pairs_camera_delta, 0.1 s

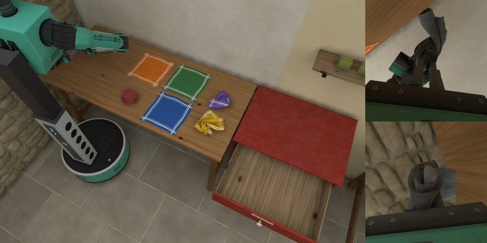R -792 -589 2058, -75 -27 60, 22 76 62, 16. L -817 -538 2005, 62 -61 50, -55 -79 -27, 12. Base. Camera 2385, -4 -52 -85

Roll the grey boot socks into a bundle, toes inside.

R: position x=+0 y=+0 z=+0 rotation rx=+0.0 ry=+0.0 rz=+0.1 grip=-4 | L: position x=+2 y=-2 z=+1 rotation rx=+2.0 ry=-1.3 rz=+1.3 | base forward=+0 left=+0 turn_left=+0.0
